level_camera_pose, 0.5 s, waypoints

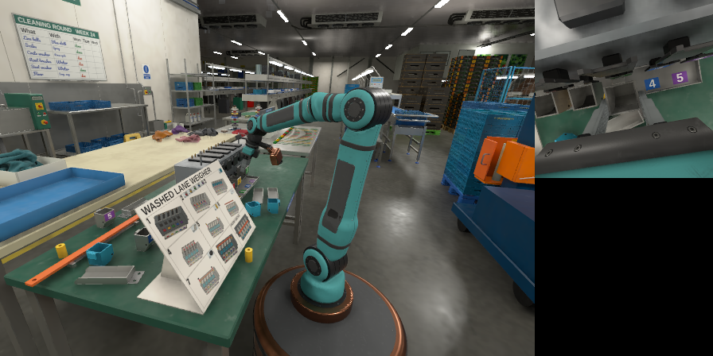R -106 397 1226, -30 95 9, 26 -1 97, 49. Base. Camera 531, 1 34 94, 100 -2 0
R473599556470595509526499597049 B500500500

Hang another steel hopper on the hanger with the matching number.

R470602557470595509526499597039
